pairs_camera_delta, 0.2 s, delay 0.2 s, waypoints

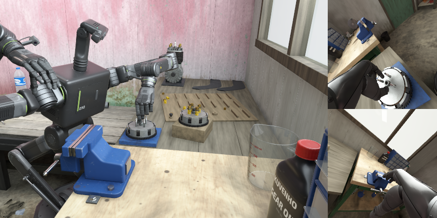R -373 -66 849, 28 95 16, 82 -15 -55, 96, tips 15 -12 123, 21 106 124, 4 106 125, -13 107 122, -28 104 102. L -98 41 1178, -2 94 33, 18 -32 93, 14, tips 15 -27 124, 15 -68 125, 7 -44 65, -10 -42 58, -22 -41 52. Base. Camera 541, 2 -94 -34

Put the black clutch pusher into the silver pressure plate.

R: position x=-1 y=+0 z=+0 rotation rx=+0.3 ry=+0.3 rz=+0.4 | L: position x=+34 y=-46 z=+41 rotation rx=+0.2 ry=-0.7 rz=-0.3 grip=+2 thumb thumb_x=+0 thumb_y=+2 thumb_z=+0 index index_x=+0 index_y=+0 index_z=+0 middle middle_x=+0 middle_y=+0 middle_z=+8 ring ring_x=+0 ring_y=+1 ring_z=+6 little little_x=+0 little_y=+1 little_z=+5 | base forward=+0 left=+0 turn_left=+0.0
